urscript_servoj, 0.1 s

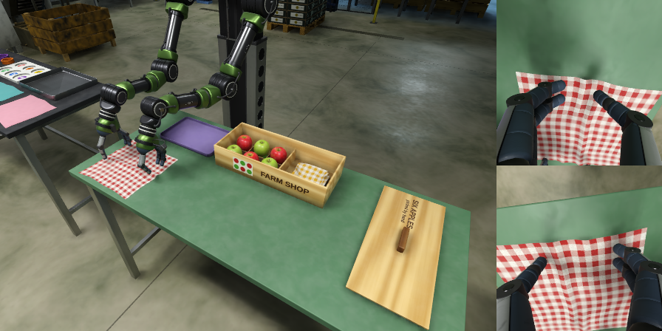R joints -10 30 71 -9 -63 -166, 707 -120 30, -1 0 -100, -100 3 1, 100, tips 0 -59 147, 12 58 147, -12 59 147. L joints -10 32 70 -8 -64 -167, 715 119 43, -2 0 -100, 100 3 -2, 41, tips 0 30 145, 12 -28 146, -12 -28 147. Torso joints 638. Base. Camera 1263 894 772, -65 -41 -64, -53 85 0
servoj([-0.1827, 0.5280, 1.2435, -0.1499, -1.0946, -2.9057]) # right
rq_move(53) # right
set_thumb([0.000, -0.059, 0.147]) # right
set_index([0.012, 0.058, 0.147]) # right
set_middle([-0.012, 0.059, 0.147]) # right
servoj([-0.1812, 0.5623, 1.2265, -0.1461, -1.1227, -2.9151]) # left
rq_move(172) # left
set_thumb([0.000, 0.030, 0.145]) # left
set_index([0.012, -0.028, 0.146]) # left
set_middle([-0.012, -0.028, 0.147]) # left
set_torso([0.638])
set_base([0.000, 0.000, 0.0000])

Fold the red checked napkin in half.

servoj([-0.1812, 0.5364, 1.2326, -0.1492, -1.0923, -2.9071]) # right
rq_move(57) # right
set_thumb([0.000, -0.058, 0.146]) # right
set_index([0.012, 0.055, 0.147]) # right
set_middle([-0.012, 0.057, 0.147]) # right
rq_move(171) # left
set_thumb([0.000, 0.030, 0.146]) # left
set_index([0.012, -0.028, 0.147]) # left
set_middle([-0.012, -0.029, 0.147]) # left
set_base([0.000, 0.000, -0.0001])
